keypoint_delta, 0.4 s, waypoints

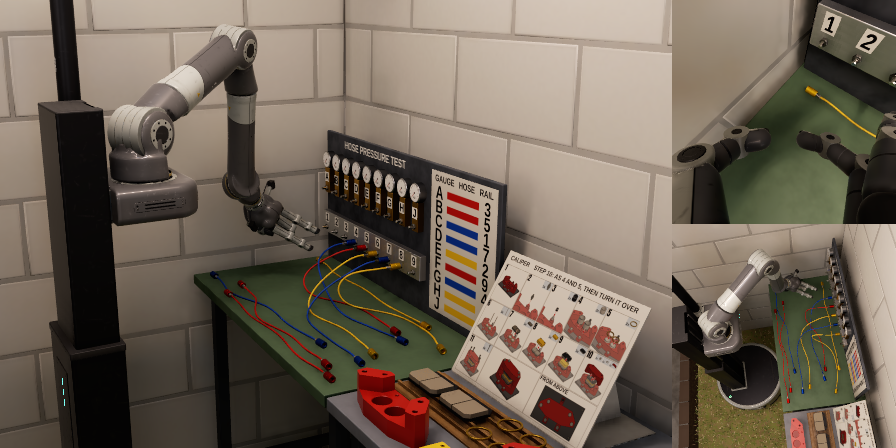R -178 712 2566, 32 71 62, 88 2 -48, 29, tips 0 -27 158, 30 121 160, 0 25 160, -30 124 157. Base. Camera 830, 0 26 97, 100 1 0

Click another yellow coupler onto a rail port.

R557563522458498506467499527t500499500i500503497m500500500r500499500 B500500500
